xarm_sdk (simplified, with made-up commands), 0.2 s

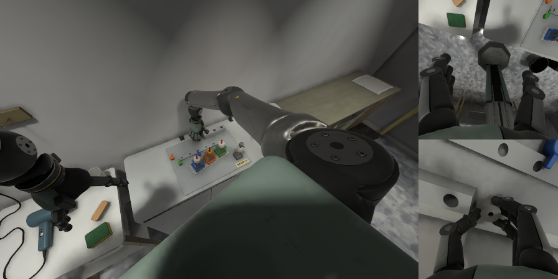R 626 -369 30, -1 0 -100, -21 98 0, 30, tips 0 -20 144, 23 14 144, 0 27 147, -23 13 144. L 391 124 381, 0 0 -100, 0 -100 0, 126, tips 0 76 145, 23 -74 147, 0 -74 147, -23 -74 147. Base. Head -39 53. Camera 114 -47 801, 46 -38 -80, -63 -78 0
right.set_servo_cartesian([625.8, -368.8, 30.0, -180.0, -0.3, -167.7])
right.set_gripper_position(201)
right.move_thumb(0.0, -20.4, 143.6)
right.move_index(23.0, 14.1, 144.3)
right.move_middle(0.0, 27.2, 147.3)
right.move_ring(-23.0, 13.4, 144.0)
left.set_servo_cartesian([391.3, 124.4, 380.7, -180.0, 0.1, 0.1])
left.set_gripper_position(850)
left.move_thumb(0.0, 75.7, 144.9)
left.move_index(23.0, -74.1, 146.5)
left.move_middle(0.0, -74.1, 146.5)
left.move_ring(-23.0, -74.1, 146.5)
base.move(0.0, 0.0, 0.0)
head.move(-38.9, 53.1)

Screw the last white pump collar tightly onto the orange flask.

right.set_servo_cartesian([625.0, -368.1, 45.5, -180.0, -0.4, -167.2])
right.set_gripper_position(101)
right.move_thumb(0.0, -5.1, 137.5)
right.move_index(23.0, 11.8, 142.9)
right.move_middle(0.0, 5.2, 141.1)
right.move_ring(-23.0, 11.0, 143.2)
left.set_servo_cartesian([391.6, 124.4, 380.6, -180.0, 0.2, 0.1])
base.move(-0.1, -0.2, 0.0)
